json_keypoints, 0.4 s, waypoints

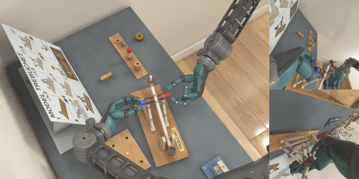R 383 48 140, 77 64 0, -55 67 -50, 23, tips 15 27 124, 26 66 125, 6 64 125, -10 42 57. L 478 127 139, -77 -64 -1, -56 66 50, 23, tips 16 -28 124, 24 -66 126, 7 -66 125, -10 -42 57. Base. Camera 288 535 1108, 20 -42 -89, -93 -36 -4
{"right": {"points": [291.0, -28.6, 139.8, 395.3, 33.7, 150.2, 371.6, 62.2, 129.1], "thumb": [14.7, 27.3, 124.5], "index": [25.8, 66.1, 125.4], "middle": [5.7, 63.9, 125.4], "ring": [-10.1, 42.4, 56.9]}, "left": {"points": [570.5, 203.7, 139.5, 466.2, 141.3, 149.4, 490.1, 112.8, 127.9], "thumb": [15.5, -28.3, 124.0], "index": [24.3, -66.4, 125.6], "middle": [6.8, -66.0, 125.1], "ring": [-10.0, -42.3, 56.7]}, "base": [0.0, 0.0, 0.000]}

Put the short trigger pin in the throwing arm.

{"right": {"points": [274.2, -55.4, 153.6, 389.8, -13.4, 150.3, 361.1, 28.4, 129.8], "thumb": [14.8, 21.7, 124.4], "index": [24.1, 71.5, 125.3], "middle": [6.6, 71.5, 125.2], "ring": [-10.0, 40.7, 65.1]}, "left": {"points": [605.5, 232.2, 154.7, 499.1, 172.3, 166.4, 527.2, 138.7, 141.2], "thumb": [15.5, -24.2, 123.9], "index": [23.3, -69.9, 124.8], "middle": [6.8, -70.3, 125.1], "ring": [-10.0, -40.3, 64.8]}, "base": [0.1, 0.0, 0.000]}
